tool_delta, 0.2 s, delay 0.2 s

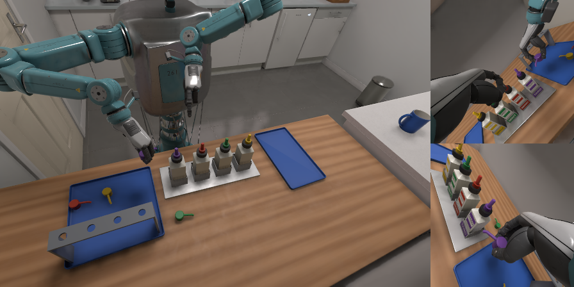R -182 544 413, -1 100 0, 74 1 -68, 18, tips 15 29 124, 25 61 126, 6 63 125. L -41 467 588, 4 98 -21, -19 21 96, 0, tips 33 -78 94, 29 -110 121, 5 -40 64. Base. Camera 710, 7 75 66, 100 -10 0

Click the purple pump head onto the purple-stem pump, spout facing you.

R533528459499500440485t503519494i498488496m500492497 L500500500t500500501i500499500m500500500 B500500500
